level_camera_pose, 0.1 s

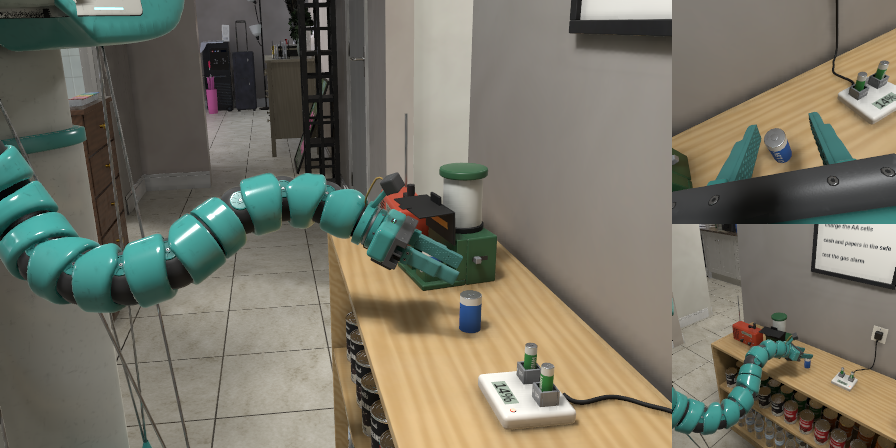R 161 354 880, 87 42 -24, -26 -1 -96, 56. Camera 464, -1 30 95, 100 3 0
R540588470587542476474499404056

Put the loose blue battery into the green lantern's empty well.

R540588475588541478476500403056
